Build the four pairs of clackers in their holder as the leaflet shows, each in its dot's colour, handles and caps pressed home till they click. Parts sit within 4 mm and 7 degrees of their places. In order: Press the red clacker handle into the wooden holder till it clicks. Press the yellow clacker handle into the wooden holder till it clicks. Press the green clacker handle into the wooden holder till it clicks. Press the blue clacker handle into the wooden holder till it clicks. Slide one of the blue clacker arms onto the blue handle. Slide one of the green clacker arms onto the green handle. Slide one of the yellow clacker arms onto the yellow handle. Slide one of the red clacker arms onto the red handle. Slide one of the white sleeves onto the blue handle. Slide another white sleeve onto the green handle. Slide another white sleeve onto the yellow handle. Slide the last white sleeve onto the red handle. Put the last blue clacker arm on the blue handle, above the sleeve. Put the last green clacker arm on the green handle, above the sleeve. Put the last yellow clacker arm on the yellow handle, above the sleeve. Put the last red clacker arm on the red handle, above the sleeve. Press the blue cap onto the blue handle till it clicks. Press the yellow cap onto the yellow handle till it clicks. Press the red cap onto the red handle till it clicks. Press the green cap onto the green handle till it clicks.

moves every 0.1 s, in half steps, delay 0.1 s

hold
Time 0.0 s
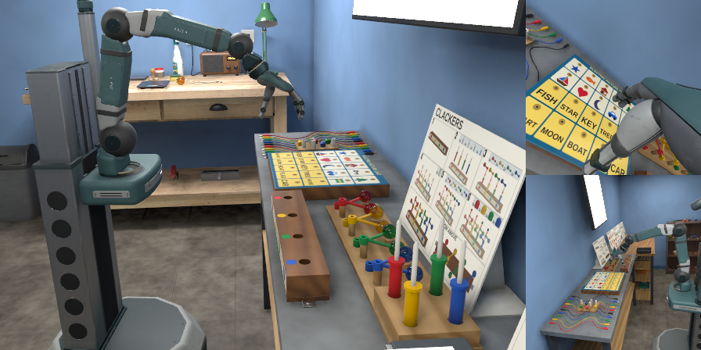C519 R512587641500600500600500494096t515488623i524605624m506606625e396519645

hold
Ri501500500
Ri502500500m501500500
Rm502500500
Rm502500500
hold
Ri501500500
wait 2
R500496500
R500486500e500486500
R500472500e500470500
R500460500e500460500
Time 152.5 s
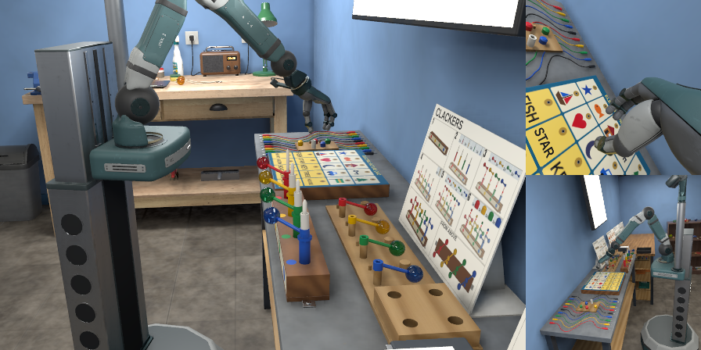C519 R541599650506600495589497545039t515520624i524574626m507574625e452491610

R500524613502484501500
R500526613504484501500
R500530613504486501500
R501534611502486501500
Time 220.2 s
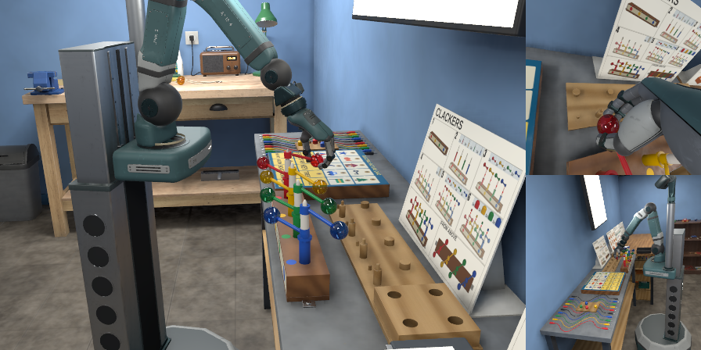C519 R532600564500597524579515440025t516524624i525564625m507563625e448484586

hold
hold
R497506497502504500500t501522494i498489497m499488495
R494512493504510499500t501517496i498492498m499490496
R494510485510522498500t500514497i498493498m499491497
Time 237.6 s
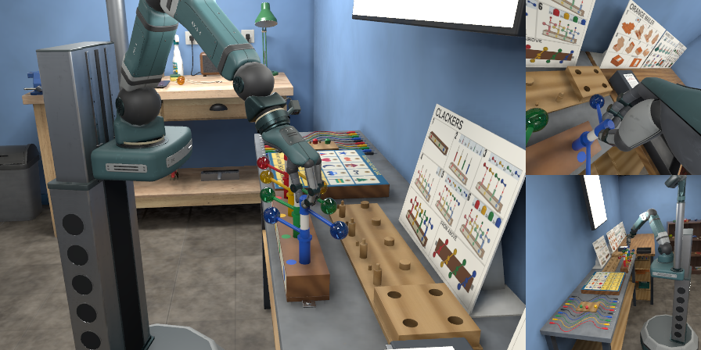C519 R518591476507600502556498417011t515531624i523557625m507557625e447497557

R500484498t500498500i500502500m500502500
R500474498t500496500i500504500m500504500
R500466500t500494499i500509499m500510499
R498470500i500509500
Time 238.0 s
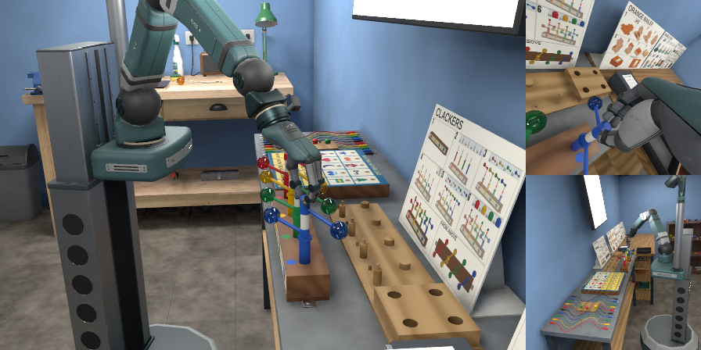C519 R518588475507600502556498417016t515528625i523560625m506559625e446496558

R500482500t500498500i500506500m500507500
hold
hold
Rt501501500
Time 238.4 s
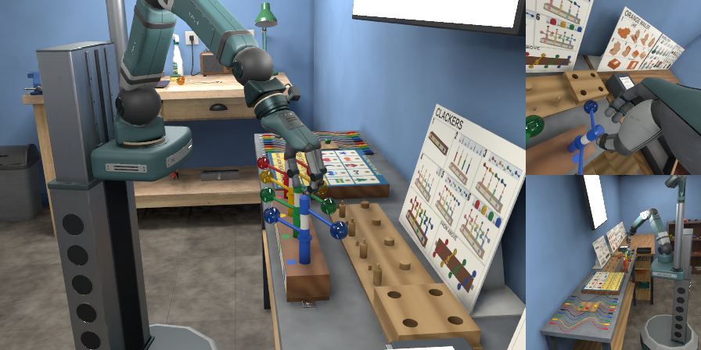C519 R518584476507600502555498417029t515524624i524568625m506568625e445495559

hold
Rt500497501i500506502m500496498
Rt500485502i498518503m499484487
Rt500473501i495528501m499478470
Rt501471499i496530497m500481459
Rt500476497i494521496m501491465
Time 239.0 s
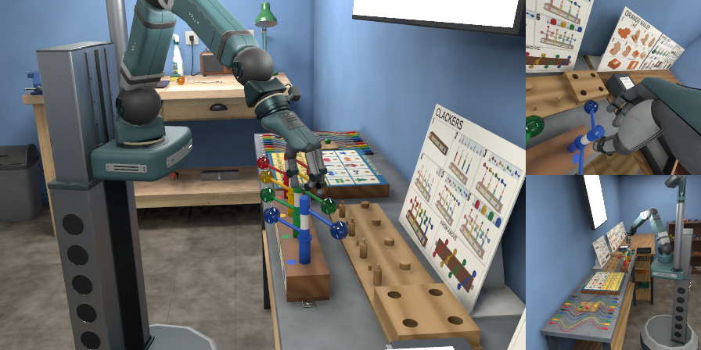C519 R518584476507600502556498417042t515512626i522585628m505553611e445495559

Ri495511497m501498479
Rm500499491
Rm500500497
R500500502t500509501i500495501
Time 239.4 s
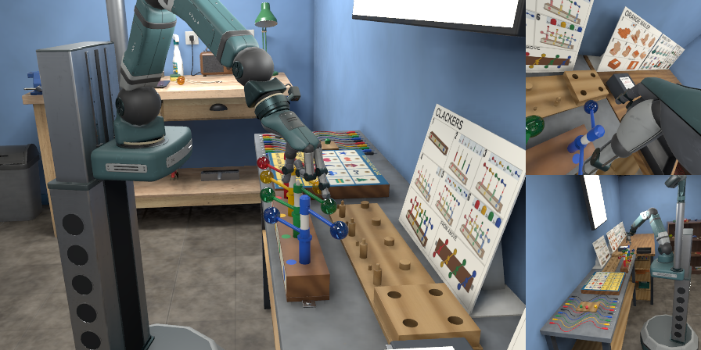C519 R518584476507600502556498417071t515489623i515605624m506544575e445495559

R501502514500498500500t500511501i500487501
R501504531500496500500t500514501i500487501
R503506557500492502500t500511500
R505506583500486502500t500511500i500492499
